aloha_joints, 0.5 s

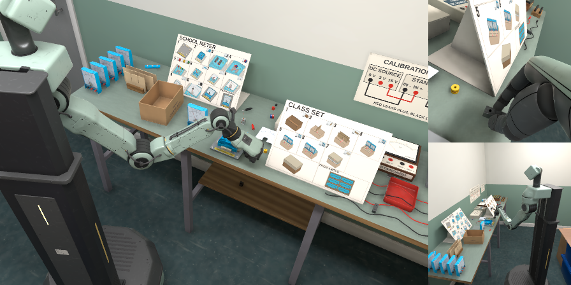R joints 73 32 87 -11 -81 40, 277 -686 850, 25 -10 -96, -34 -94 1, 0, tips 19 43 148, 21 71 150, 8 53 78, -14 50 69. Torso joints 539. Base. Camera -829 -600 1947, 73 5 -68, 9 -100 2
[1.276, 0.566, 1.518, -0.196, -1.411, 0.692, 0.00, 0.019, 0.043, 0.148, 0.021, 0.071, 0.150, 0.008, 0.053, 0.078, -0.014, 0.050, 0.069, 0.539, 0.000, 0.000, 0.000]

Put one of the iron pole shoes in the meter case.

[1.089, 0.548, 1.670, -0.328, -1.591, 0.835, 0.01, 0.021, 0.056, 0.144, 0.023, 0.058, 0.145, 0.008, 0.053, 0.077, -0.013, 0.051, 0.068, 0.539, 0.000, 0.000, 0.000]
